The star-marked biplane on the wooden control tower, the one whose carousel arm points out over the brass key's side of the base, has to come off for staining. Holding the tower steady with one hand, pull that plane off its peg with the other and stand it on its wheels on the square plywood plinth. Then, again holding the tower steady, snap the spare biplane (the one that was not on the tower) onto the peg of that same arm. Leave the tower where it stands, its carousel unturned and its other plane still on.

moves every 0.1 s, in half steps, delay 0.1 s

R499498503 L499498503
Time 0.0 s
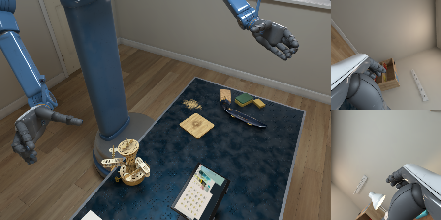C542 R416631372585493448447479418136t521485675i530648677m506649678r482650673l460647646e336571493 L606601466461484409412477542136t521515675i530352677m506351678r482350673l460353646e555565622

hold
Li501500500m501500500r500515502l500503502
Li503500500m502500500r501559491l502531509
Li503500500m503500500r502583458l509576494
Lr503568425l510585454
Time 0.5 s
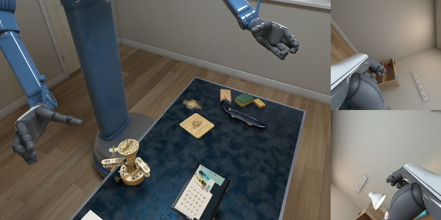C542 R416631372585493448447479418136t521485675i530648677m506649678r482650673l460647646e336571493 L606601465461484409412477541136t521515675i532352677m507351678r483395669l462376654e555565622

Lr502529436l506552436
Lr501505468l501513452
Lr501500493l500498483
Lr501500497l501500495
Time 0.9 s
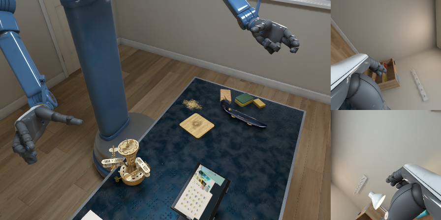C542 R416631372585493448447479418136t521485675i530648677m506649678r482650673l460647646e336571493 L606601466461484409412477541136t521516675i533352677m509351678r485443596l469446590e556564622

Ll501500497
Ri501500500m501500500r500485502l500497502 Ll501500497
Ri503500500m502500500r501441491l502469509
Ri503500500m503500500r502417458l509424494 Ll500499498
Rr503432425l510415454
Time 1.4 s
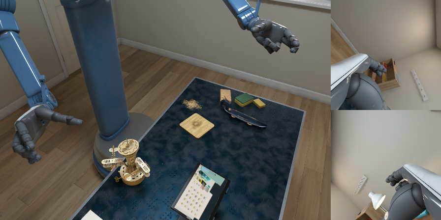C542 R416631372585493448447479418136t521485675i531648677m507649678r482624674l461637651e336571493 L606601465461484409412477541136t521516675i533352677m509351678r486443594l470446586e556565622

Rr502471436l506448436
Rr501495468l501487452
Rr501500493l500502483
Ri501498501r501500497l501502492 Li501502501
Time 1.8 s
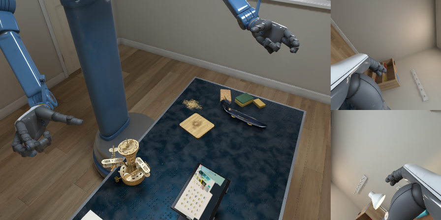C542 R416631372585493447447479418136t521484675i533648677m509649678r485557597l469554593e336571493 L606601465461484409412477541136t521516675i533352677m509351678r486443594l470445585e556565622

R513496499503494501500t500504501i501493501m500496500 L495498502t500496501i501506501m500504500
R536496493508486503500t500507502i500490501m500493500 L487498499501500497500t500495501m500505500
R552496488513478505500t500509501i500490500m500490500 L480500498t500496501i500503500m500505500
R556496489515476509500t500510501i500491500m500490500 L476500495501500497500t500497501m500501500
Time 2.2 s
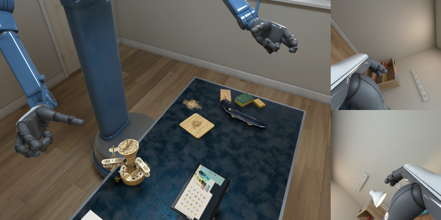C542 R419631371587495451451480415134t521488676i534640678m509645678r486557594l470555585e335570491 L605601465461485409412478541135t521512676i534358678m509354678r486443594l470445585e555565622

R555496491516476511500t500510500i500490500m500490500 L473502494503500497500t500493501i500503500m500502500r500500498l501500498
R557494495515476513500t500510500i500490500m500490500 L471502493t500499500i499500500r499500500l501500500
R557494497514474516500t500509500i500490500m500489500 L467502495503500497500i500499500
R559492496512472519500t500509500i500490500m500489500 L465502494503502497500l500500501
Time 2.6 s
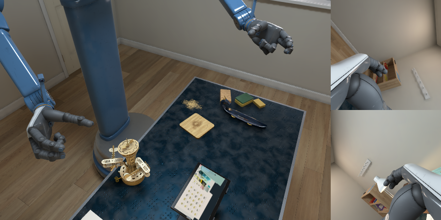C542 R432632369594505466467487407107t522502677i534627678m509632678r486557594l470555585e331565481 L600602463461487409411479541127t522506677i534360678m509357678r486443592l470445584e553567623

R558492499511470521500t500509500i500489500m500489500 L462502493505502496500t500501500r500500501
R557494501510470524500t500509500i500489500m500489500 L461502491504500494500
R556492504509470526500t500509500i500489500m500490500 L460504489504500494500
R553492505508468529500t500509500i500490500m500490500 L458504490503500497500
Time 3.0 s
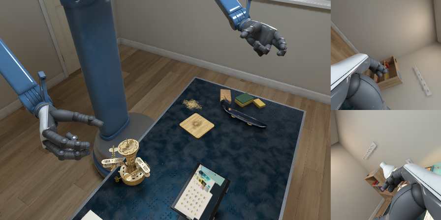C542 R444632370597519486487492401081t522513677i534613678m509617678r486557594l470555585e327557467 L593603461460491409411481541131t521510677i534358678m509358678r486443594l470445585e549570624

R547490508507468530500t500509500i500490500m500490500 L458502490503500497500
R541490508503470531500t500509500i500494500m500489500 L457506491504500494500
R535490511501470532500t500510500i500494500m500489500 L457504491504502494500
R531490511499470533500t500511500i500495500m500495500 L457502491504502494500
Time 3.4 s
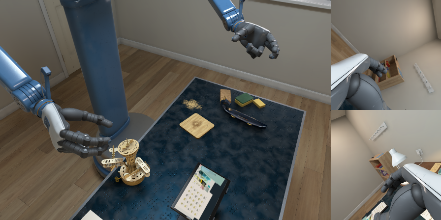C542 R454632372592538507509496400057t522524677i534601678m509604678r486557594l470555585e325546451 L585605458460495408410482540130t521509677i534358678m509358678r486443594l470445585e544573624

R526488508497472532500t500501500i500498500m500499500 L457504491503500497500
R522490510497472532500t500510498i500493499m500494499r499501498l500500498 L458504488503500497500
R517490510495472533500t500503500i500499500m500498500r499500500l501500500 L458504490505500496500
R514488511494470531500t500505499i500498499m500499499l501500500 L458502490504502494500
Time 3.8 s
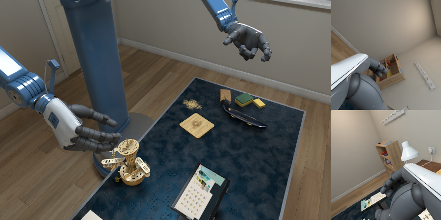C542 R459632375576560525531500405038t522536676i534594678m509595678r486557592l470556584e328529431 L575607455460500409410484540130t521509677i534358678m509358678r486443594l470445585e538578623

R509488511494470531500t499500500i500503500m500502500l500500501 L457504491504502494500
R507488510491472530500 L457504491504500494500
R504488509491472530500 L456502489504500494500
R499488512491470530500 L456504489503500497500
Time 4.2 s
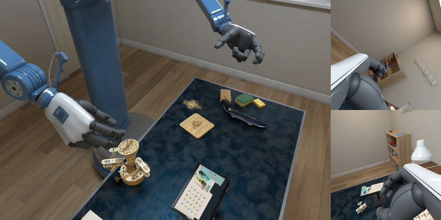C542 R460631376559574533547502412038t521537676i534596678m509596677r485557593l470555585e333516418 L568608452459504409409486540130t521509677i534358678m509358678r486443594l470445585e534580623

R499486507493476525500 L466502493503500497500
R496490506496484515500 L477502497
R494492507497490508500 L489498500
R497490508498492505500 L489496500
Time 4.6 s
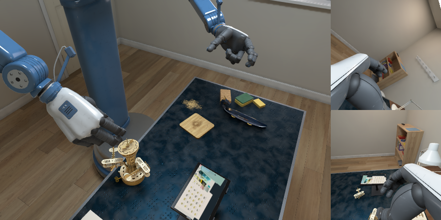C542 R459631377540584537559507420038t521537676i534596678m509596677r485557594l469555585e342501406 L561609450459508409409488540130t521509677i534358678m509358678r486443594l470445585e529584622

R496492511499494507500 L490498502499500498500
R496490506498494505500 L490500502501500497500
R495492509498494505500 L492500501
R499490507498494505500 L489498500
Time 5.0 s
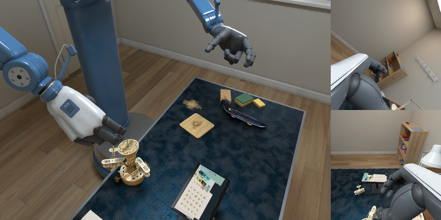C542 R458631378535586538563509423038t521537676i534596678m509596677r485557594l469555585e346496402 L559610449460508409409489539130t521509677i534358678m509358678r486443594l470445585e527584621

R498492510499494507500 L489500500
R494490507498494505500 L491498500502502499500
R492490508498494505500 L491498500
R493492510497496503500
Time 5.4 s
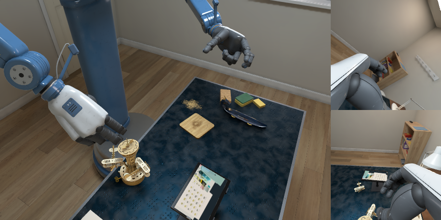C542 R458630377530588538566510425038t521537676i534596678m509596677r485557594l469555585e350492399 L557610449459509409409488540130t521509677i534358678m509358678r486443594l470445585e526585621

R496492511499496503500 L493500503
R492494512499496503500 L495498502499500498500
R493492510499496503500
R493492510500496504500 L495498502
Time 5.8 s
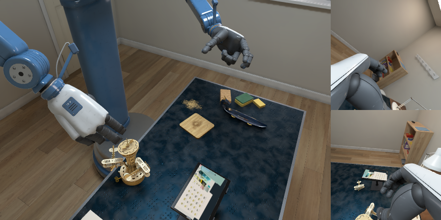C542 R458630377527589537568510427038t521537676i534596678m509596677r485557594l469555585e351490398 L556610448459510409409489540130t521509677i534358678m509358678r486443594l470445585e526585621

L495498502
R495494509500496504500 L494498501
L496498502
R498494510499496503500 L494498501502500499500
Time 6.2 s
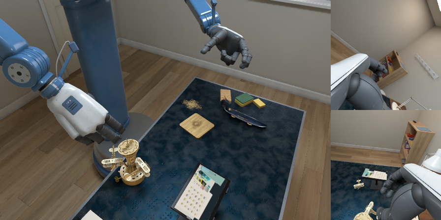C542 R457630377524590537568511428038t521537676i534596678m509596677r485557594l469555585e352489398 L555610448459510409409489540130t521509677i534358678m509358678r486443594l470445585e525586621

R498494510501494502500 L495498502
R498494510501494502500 L495496502
R498494510502496504500 L495500502
R500496509500496504500
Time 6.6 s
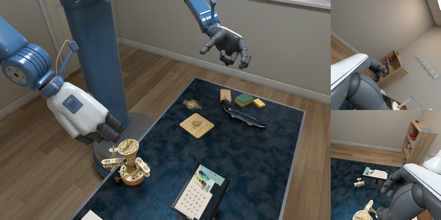C542 R456629377521590537570512430038t521537676i534596678m509596677r485557594l469555585e352488398 L555610448459511409409489540130t521509677i534358678m509358678r486443594l470445585e525586620

R501494508499496503500 L495498502499500498500
R499496507499496503500 L495498502
R499494507499496503500
R499494507498494505500 L489500500502500499500
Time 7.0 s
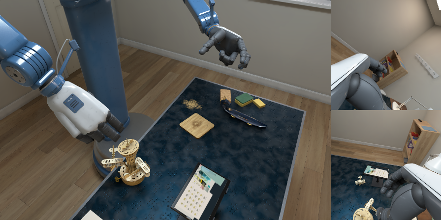C542 R456629378518591538572514432038t521537676i534596678m509596677r485557594l469555585e352487398 L554610447459511409409490540130t521509677i534358678m509358678r486443594l470445585e523586620

R494490507495484513500 L476502495503500497500
R489486509492474521500 L461502491505500496500
R484482509493466523500 L456502489505500496500
R482482510493466523500 L456502489502500495500
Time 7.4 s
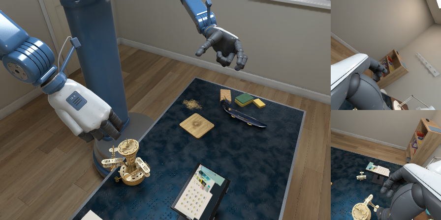C542 R454628378506593536577518439038t521537676i534596678m509596677r485557594l469555585e352486397 L549611446459514410409491540130t521509677i534358678m509358678r486443594l470445585e520588619

R484480507494466522500 L458504490504500494500
R482480508494464522500 L458504490504500494500
R481478506496464521500 L458502490505500496500
R481478506498464520500 L456504489505500496500
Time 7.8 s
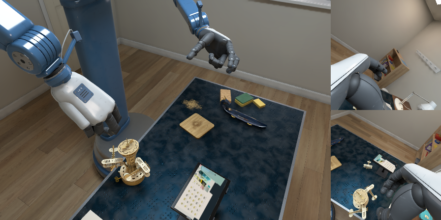C542 R448624379481594529587530461038t521537676i534596678m509596677r485557594l469555585e353486397 L540613443460519410408493540130t521509677i534358678m509358678r486443594l470445585e511591616

R479478507499462518500 L456502489502500495500e474510481
R477478508499462518500e509514496 L456504489504502494500e475508483
R478476505501462517500 L456504489505502496500e471508480
R476472506501456517500 L456502489505500496500e467508479
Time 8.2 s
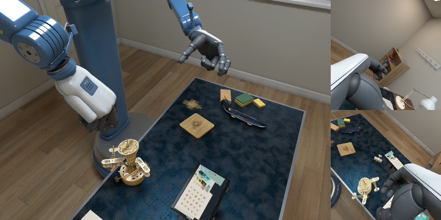C542 R444621379466591522590538479038t521537676i534596678m509596677r485557594l469555585e353487397 L532614440460522411408495540130t521509677i534358678m509358678r486443594l470445585e506593614

R475470507504450518500 L457504491504500494500e467508479
R477472508505456515500 L456502489502500495500e467508479
R479476507507462512500 L458504490505500496500e466508478
R479474507508460509500 L458504488505500496500
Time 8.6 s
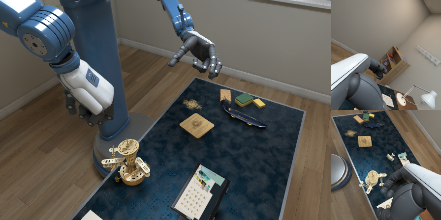C542 R439616379452587511588548506038t521537676i534596678m509596677r485557594l469555585e355488396 L524616437461526412408497540130t521509677i534358678m509358678r486443594l470445585e499595612

R482474508508460508500 L456504489504502494500
R482474508510460507500 L456502489504502494500
R482474510511460506500 L457502491505500496500
R484476507512462503500 L458502490505500496500
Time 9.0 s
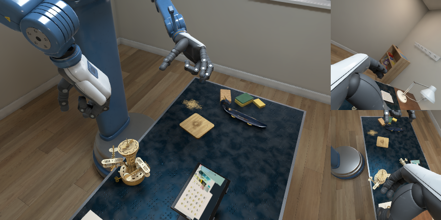C542 R434610379446584499578551536038t521537676i534596678m509596677r485557594l469555585e355489396 L514617434461531413409499541130t521509677i534358678m509358678r486443594l470445585e490596608

R484476509512462501500 L458504488504500494500
R486476508513462501500 L458504488504500494500
R487476510515462500500 L456504489504500494500
R488476507514462498500 L457502491
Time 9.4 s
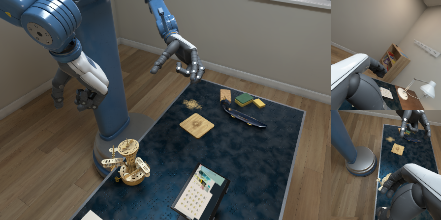C542 R432606380446584492566548558038t521537676i534596678m509596677r485557594l469555585e356489396 L507619431462535414409501540130t521509677i534358678m509358678r486443594l470445585e483597605

R489476509515464495500 L456504489505500496500
R491476508515464494500 L457504491505500496500
R490478511516464493500 L458502488504502494500
R491478510516464491500 L457504491504502494500e475498478
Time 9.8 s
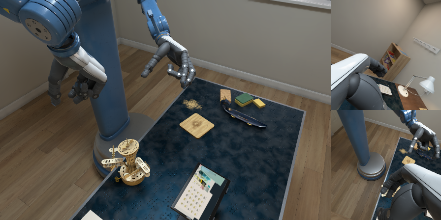C542 R430602380453587487549539578038t521537676i534596678m509596677r485557594l469555585e356489396 L498620428464539415409503540130t521509677i534358678m509358678r486443594l470445585e475597602

R494480511518466490500 L458502488504500494500e483498477
R494480511517466488500 L458504490505500496500e489498479
R494480511519466488500 L458504490505500496500e493498479
R496480511518468486500 L458502490505500496500e497498479
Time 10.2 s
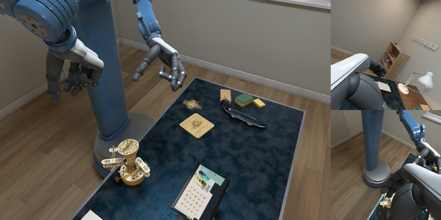C542 R429598382463592486530526592038t521537676i534596678m509596677r485557594l469555585e355487396 L490622425465543417409505541130t521509677i534358678m509358678r486443594l470445585e470597599

R496480511517468484500 L461502491505500496500e505498481
R497480512516468482500 L466502491502502495500e511498480
R499480512518470481500 L468504492502502495500e518500481
R501480513518470481500 L471504493503500497500e518500481
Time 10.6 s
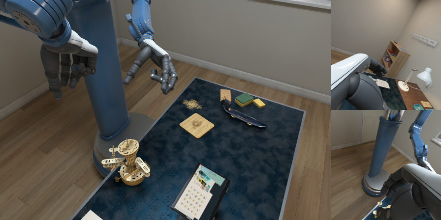C542 R429595384478597491509512599038t521537676i534596678m509596677r485557594l469555585e354484396 L482623422466546418409507541130t521509677i534358678m509358678r486443594l470445585e470596596

R501482513517470479500 L472502495504500498500e514498481
R501482513516472478500 L476498495e512498482
R501482513516472478500 L484500498501502497500e515498485
R501480513516472478500 L487500499501502497500e518498486
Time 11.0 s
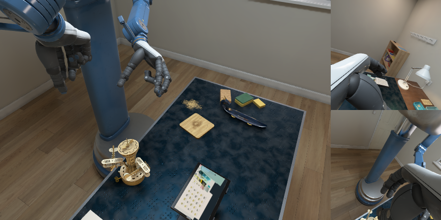C542 R430591386496600501486498599038t521537676i534596678m509596677r485557594l469555585e353482397 L476624420467548419409508541130t521509677i534358678m509358678r486443594l470445585e473596594

R503480512516474476500 L489500500e518498486
R503484512514478477500 L489500500502500499500e516498486
R502490510507486486500
hold
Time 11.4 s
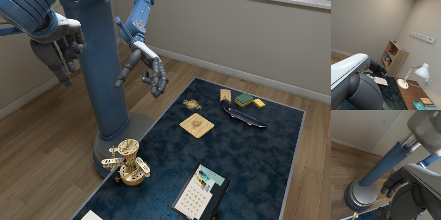C542 R432588388510599511469492595038t521537676i534596678m509596677r485557594l469555585e352480397 L474624420467550420410508542130t521509677i534358678m509358678r486443594l470445585e475596593

hold
hold
hold
L498496505
R496496506 L497494508
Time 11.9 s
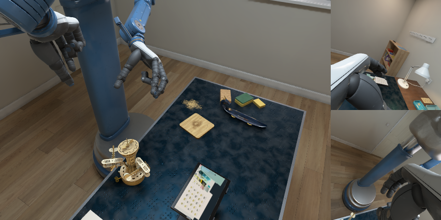C542 R432588389512599512467492594038t521537676i534596678m509596677r485557594l469555585e352479397 L474624419467550420410508542130t521509677i534358678m509358678r486443594l470445585e475596593

R497494508
hold
hold
hold
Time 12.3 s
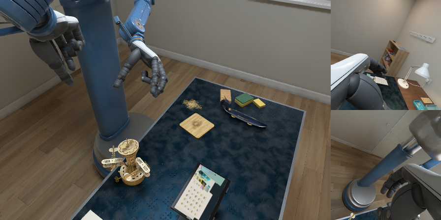C542 R432588389512599512467492594038t521537676i534596678m509596677r485557594l469555585e352479397 L474624420467550420410508542130t521509677i534358678m509358678r486443594l470445585e475596593

hold
R499502503 L499500503
R499508503e504518498 L499508503e500508491
R498514505e504526498 L500516504e501518493
R498522505e502534499 L500524504e501528493
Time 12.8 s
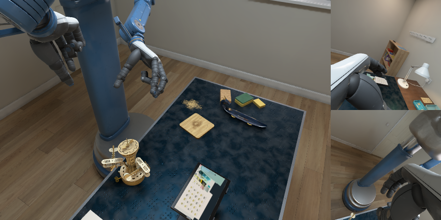C542 R432589389512599512467492594038t521537676i534596678m509596677r485557594l469555585e352480397 L474625420467550420410508542130t521509677i534358678m509358678r486443594l470445585e475597593

R500528504500500500500e504540498 L499528503e501532493
R500536504e504548498 L499536503e500538491
R499542503e504552498 L499542503e499542492
R501548502e504556498 L500550504e495544493
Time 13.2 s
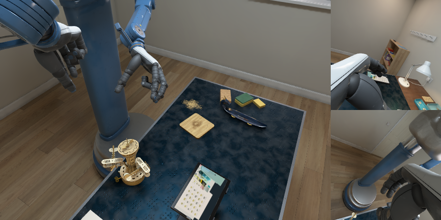C542 R432595390512599513467492594038t521537676i534596678m509596677r485557594l469555585e352486397 L474631420467550420410508542130t521509677i534358678m509358678r486443594l470445585e476603593

R498554505e505558498 L499552503e492544492
R500550504e504556498 L499550503e495544493
R500542504e502552499 L499542503e499544492
R500538504e502550499 L500538504e501544493
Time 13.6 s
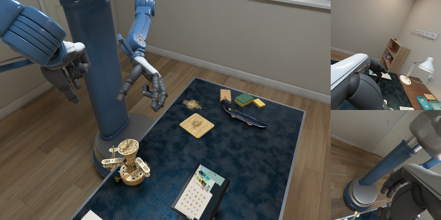C542 R432606389512599513467492594038t521537676i534596678m509596677r485557594l469555585e353496397 L474642420467550420410508542130t521509677i534358678m509358678r486443594l470445585e475612593

R500540504e502550499 L500538504e501544493
R499542503e504552498 L500542504e499544494
R499542503e504552498 L499544503e499544492
R499544503e502554499 L499546503e499544492
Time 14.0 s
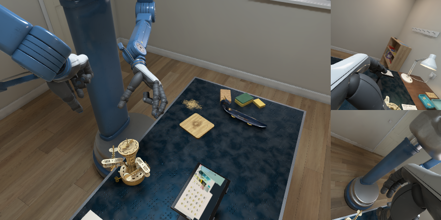C542 R432615389512599513467492594038t521537676i534596678m509596677r485557594l469555585e353505397 L474651420467550420410508542130t521509677i534358678m509358678r486443594l470445585e475622593

R500542504e502552499 L501542502e500544491
R500542504e502552499 L501542502e499544494
R498542505e502550499 L499540503e501544493
R499540503e502552499 L500540504e501544493
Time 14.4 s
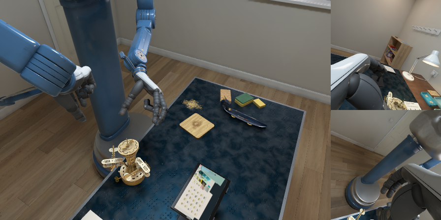C542 R432624389512599513467492594038t521537676i534596678m509596677r485557594l469555585e353515397 L474660420467550420410508542130t521509677i534358678m509358678r486443594l470445585e475631593

R499542503e502552499 L500542504e499544494
R499542503e502552499 L499542503e499544494
R498542505e502552499 L499542503e499544494
R500542504e502552499 L499542503e499544494
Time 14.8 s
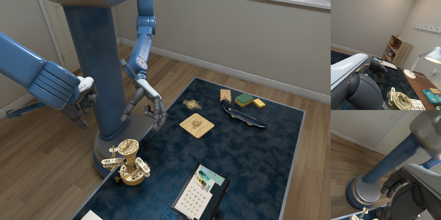C542 R432633389512599513467492594038t521537676i534596678m509596677r485557594l469555585e353524397 L474669420467550420410508542130t521509677i534358678m509358678r486443594l470445585e475640593

R500542504e504550498 L499542503e499544494
R499544503e504552498 L499544503e499544494
R499540503e502550499 L499540503e499544494
R501540502e502552499 L500544504e499544494
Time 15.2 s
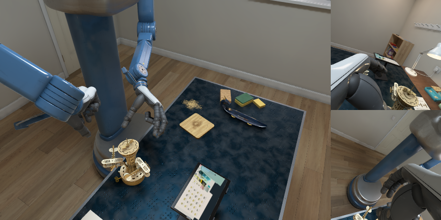C542 R432644389512599513467492594038t521537676i534596678m509596677r485557594l469555585e353535397 L474680420467550420410508542130t521509677i534358678m509358678r486443594l470445585e475651593

R498540505e502550499 L499540503e501544493
R500542504e502552499 L499542503e501544493
R499542503e502552499 L501540502e501544493
R499544503e504554498 L499544503e498544495
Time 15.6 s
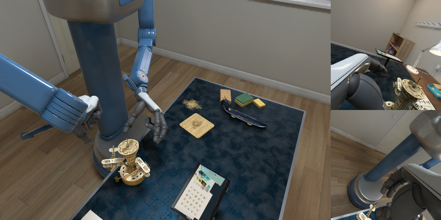C542 R432651390512599513467492594038t521537676i534596678m509596677r485557594l469555585e353542397 L474687420467550420410508542130t521509677i534358678m509358678r486443594l470445585e475658593

R499542503e502552499 L499544503e499544494
R500542504e502552499 L499544503e499544494
R499540503e502550499 L502542504e499544494
R499540503e504550498 L500540504e500544496
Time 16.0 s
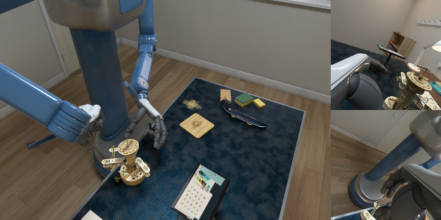C542 R432662389512599513467492594038t521537676i534596678m509596677r485557594l469555585e353554397 L474698420467550420410508542130t521509677i534358678m509358678r486443594l470445585e475670593

R499542503e504550498 L499542503e499544494
R500544504e504552498 L499542503e499544494
R500542504e502552499 L499542503e499544494
R499536503e500548500 L499536503e502544495
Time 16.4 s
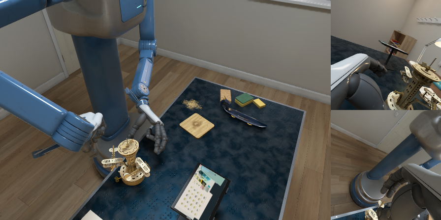C542 R432670389512599513467492594038t521537676i534596678m509596677r485557594l469555585e353560397 L474706420467550420410508542130t521509677i534358678m509358678r486443594l470445585e475676593

R499530503e500544500 L501530502e506544493
R499522503e500536500 L501522502e506534493
R499514503e502526499 L499516503e504522494
R501506502 L499508503
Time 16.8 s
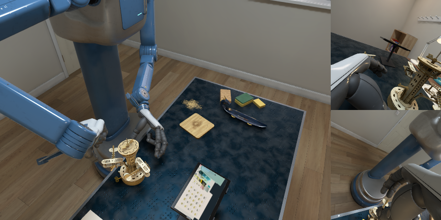C542 R432677390512599513467492594038t521537676i534596678m509596677r485557594l469555585e352568397 L474713420467550420410508542130t521509677i534358678m509358678r486443594l470445585e475685593

hold
R499498503
hold
hold
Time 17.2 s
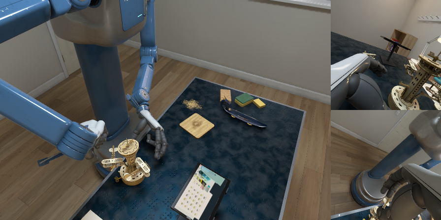C542 R432678389512599513467492594038t521537676i534596678m509596677r485557594l469555585e352569397 L474714420467550420410508542130t521509677i534358678m509358678r486443594l470445585e476686593

hold
Le512500493
Le535500491
Le555498487
Le563494484
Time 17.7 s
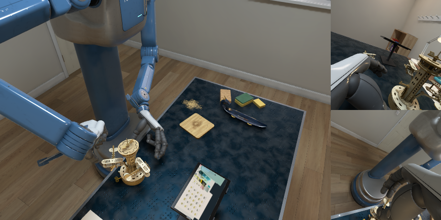C542 R432678389512599513467492594038t521537676i534596678m509596677r485557594l469555585e352569397 L474714420467550420410508542130t521509677i534358678m509358678r486443594l470445585e478686593

Le566490482
Le567488479
Le567486477
Le568486475
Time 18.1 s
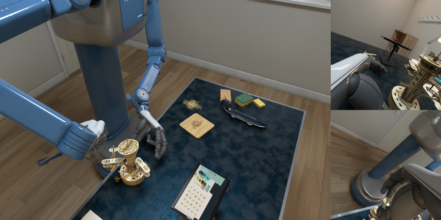C542 R432678389512599513467492594038t521537676i534596678m509596677r485557594l469555585e352569397 L474714420468550419409508541130t521509677i534358678m509358678r486443594l470445585e494684590

Le567482473
Le566480471
L499498503e563476470
Le563476468
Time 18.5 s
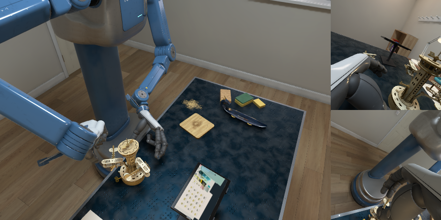C542 R432678389512599513467492594038t521537676i534596678m509596677r485557594l469555585e352569397 L474714420468549419409508541130t521509677i534358678m509358678r486443594l470445585e503682587

Le561474465
L501498502e558472464
L495506493e534478463
L484516483e501488462
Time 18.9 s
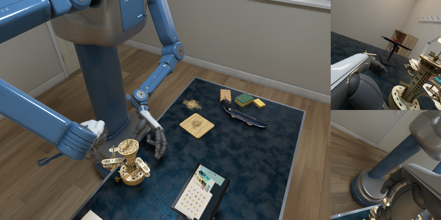C542 R432678389512599513467492594038t521537676i534596678m509596677r485557594l469555585e352569397 L474714420468549419409508541130t521509677i534358678m509358678r486443594l470445585e515677581

L471524469499504498500e474496457
L466526456e461498450
L467520449e455496443
L470512446e457492440
